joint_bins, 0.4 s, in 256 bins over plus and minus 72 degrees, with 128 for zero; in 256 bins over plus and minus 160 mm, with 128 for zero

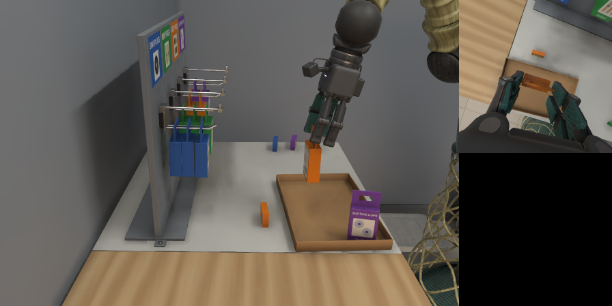R joints 149 4 20 101 -35 -45 72, 779 -105 215, 22 -13 -97, -54 -84 -1, 55. Torso joints 555. Camera 1418 490 522, -52 -76 -38, -83 56 -1

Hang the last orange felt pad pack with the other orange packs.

133 141 118 132 123 126 119 120 127
